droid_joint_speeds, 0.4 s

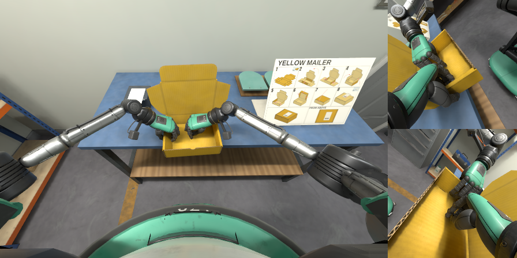R joints 42 30 -60 82 92 -52 -68, 446 4 16, 5 23 -97, -3 97 23, 0, tips 14 52 118, 25 47 124, 3 46 121, -12 51 121, -27 53 110. L joints 41 45 -59 95 83 -61 -54, 423 110 25, 0 3 -100, -5 100 3, 22, tips 15 -27 124, 21 -63 125, 4 -64 125, -12 -65 121, -28 -62 109. Torso joints 318. Base. Head -1 52. Camera 96 0 564, 58 -1 -82, -1 -100 0

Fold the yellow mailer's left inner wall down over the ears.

[0.00, 0.01, 0.00, 0.02, -0.01, 0.00, 0.01, 1.00, 0.000, 0.000, 0.000, 0.000, 0.000, 0.000, 0.000, 0.000, 0.000, 0.000, 0.000, 0.000, 0.000, 0.000, 0.000, -0.11, 0.13, 0.11, -0.03, 0.44, 0.14, -0.39, 0.95, 0.001, -0.013, -0.005, 0.000, 0.009, -0.003, 0.000, 0.006, -0.003, 0.000, 0.004, 0.001, 0.000, 0.004, 0.000, -0.002, 0.000, 0.000, 0.000, 0.00, 0.00]
